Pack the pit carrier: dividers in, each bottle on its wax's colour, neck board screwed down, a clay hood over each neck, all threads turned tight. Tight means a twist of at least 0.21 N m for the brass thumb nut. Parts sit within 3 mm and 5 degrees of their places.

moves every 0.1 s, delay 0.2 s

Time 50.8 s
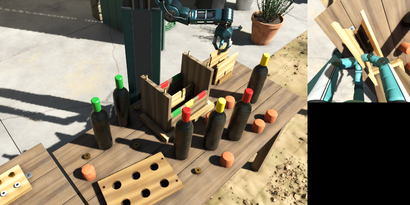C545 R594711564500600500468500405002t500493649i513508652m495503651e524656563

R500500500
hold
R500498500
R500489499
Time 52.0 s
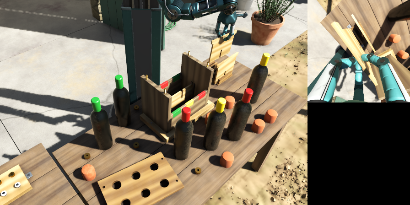C545 R593686556497600500456498410002t500494649i513508652m495503651e528653559

R498470463501517503500
R498473460501518503500
R497475459502519503500
R497476458502520502500
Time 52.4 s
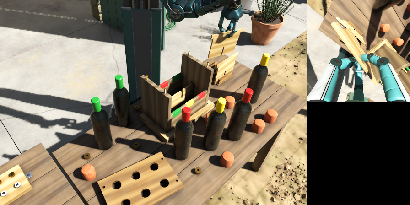C545 R592674541493600502436497424002t500494649i513508652m495503651e532647550

R496477457502519502500
R495478456502519502500
R493478455501519501500
R491476454500520500500
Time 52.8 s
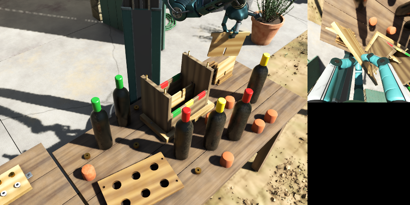C545 R590664523492599508417498445002t500494649i513508652m495503651e533641539

R488475454499519500500
R485474456496518500500
R483476460494516500500
R481483468492513500500
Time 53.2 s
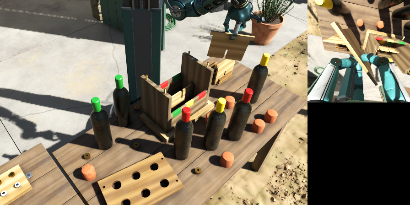C545 R585654503494599509405497470002t500494649i513508652m495503651e532634529

R480491477492510499500
R478501485492509499500
R474510488493510500500
R468521492495511500500
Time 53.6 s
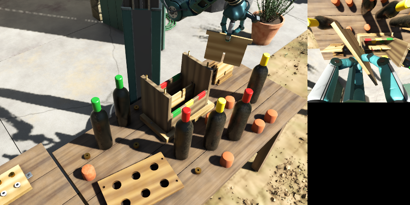C545 R577649492496600499401496487002t500494649i513508652m495503651e528636526

R462530495497512500500
R459536499498513499500
R458537502499514499500
R458538506501514499500
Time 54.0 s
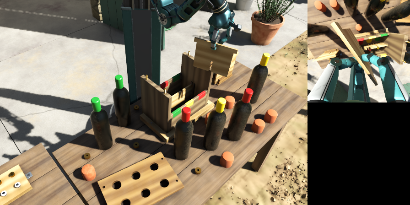C545 R562661490496600494400496505002t500494649i513508652m495503651e516648531

R459538508502514499500
R462537511502513499500
R466534512502512499500
R476528510501508499500
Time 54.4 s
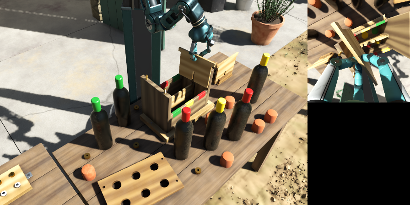C545 R545677493497600497403498525002t500494649i513508652m495503651e501660543

R487520506500505500500
R495510502
hold
hold
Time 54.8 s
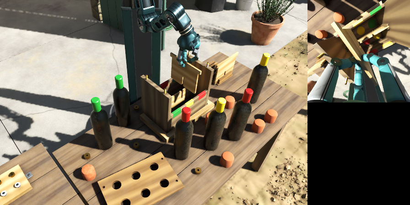C545 R538686496498600498406499534002t500494649i513508652m495503651e494664551

R500500501
R500501501
R500506501
R500511501501500499500
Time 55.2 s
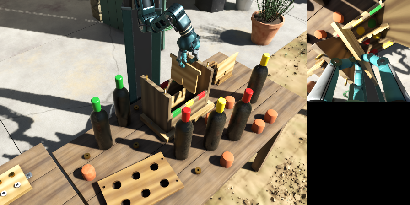C545 R538686496498600498406498533002t500494649i513508652m495503651e494664551

R500513501
R500513500
R500514500
R500513500
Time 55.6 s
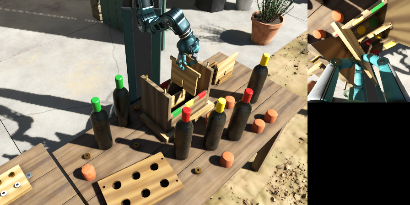C545 R538692496498600499406499533002t500494649i513508652m495503651e493665553

R500512500
R500510500
R500506500
hold
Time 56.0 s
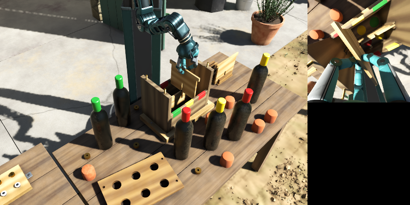C545 R538697496498600499406499533002t500494649i513508652m495503651e492666555

hold
hold
R500508500
R500518500
R499528500
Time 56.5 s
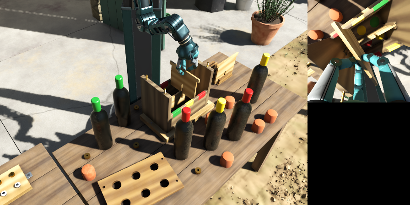C545 R538698496499600499406499533002t500494649i513508652m495503651e491666556

R500532500
R500535500
R500533500
R500526500
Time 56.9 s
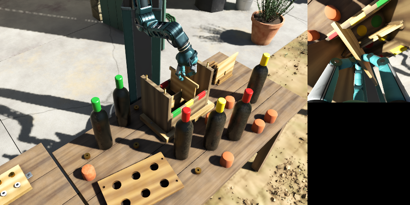C545 R538710496498600499406499533002t500494649i513508652m495503651e490666559

R500518500
R500513501
R500509501
R500504500
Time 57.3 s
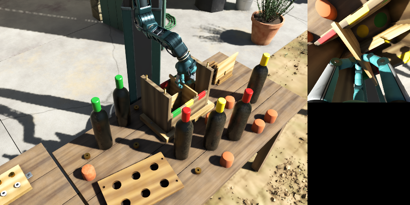C545 R538720496498600499406499533002t500494649i513508652m495503651e489667560

R500501500
hold
hold
Rt500515490i472484480m524486479
Rt500503497i485491491m510494491
